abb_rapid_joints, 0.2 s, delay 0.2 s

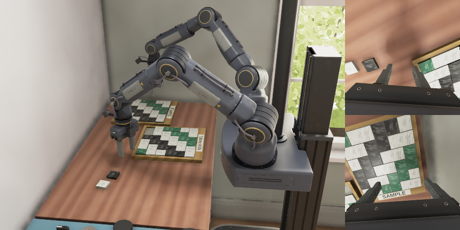R joints 30 41 9 72 -28 62 -2, 523 -448 111, 0 0 -100, -17 -99 0, 110. L joints -16 58 -2 76 -22 54 -3, 552 65 60, -3 0 -100, -52 -85 1, 52. Torso joints 528. Base. Camera 189 1340 864, 12 -89 -44, -99 -13 -2
T_ROB_R: MoveAbsJ [30.0,40.5,9.1,72.5,-27.9,61.7,-1.5], vmax, fine, tool0;
T_ROB_R: g_MoveTo 109.5;
T_ROB_L: MoveAbsJ [-15.6,58.5,-1.7,75.8,-21.7,54.2,-2.5], vmax, fine, tool0;
T_ROB_L: g_MoveTo 51.7;
Set_torso [528.4];
Set_base [0.0,0.0,0.0];

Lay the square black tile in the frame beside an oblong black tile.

T_ROB_L: MoveAbsJ [-9.0,58.0,-7.0,73.3,-18.0,52.1,5.9], vmax, fine, tool0;
